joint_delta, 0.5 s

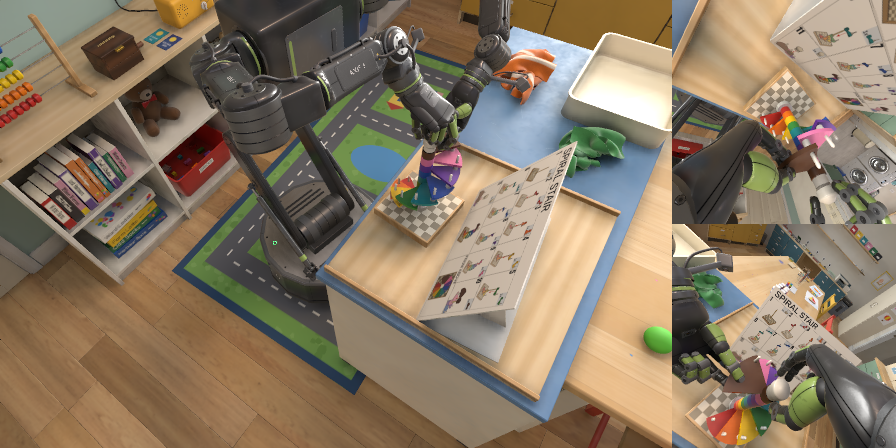R joints 112 18 -96 116 71 -76 85, 419 40 1037, 1 0 -100, 95 31 1, 38, tips 14 20 124, 24 73 125, 6 73 125, -10 40 66, -21 39 60. L joints 103 66 -118 119 137 -37 113, 396 102 985, 4 -100 0, 0 0 100, 2, tips 15 -36 125, 25 -52 126, 6 -53 124, -10 -42 56, -22 -42 51. Torso joints 394. Base. Camera 786 -518 1713, -43 33 -84, 67 74 -6

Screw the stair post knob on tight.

R498499499495505500495472t502520497i500486499m500486498r500500499l500500499 L501500500501499501500498t502483494i497508497m500505497r500500500l501500500
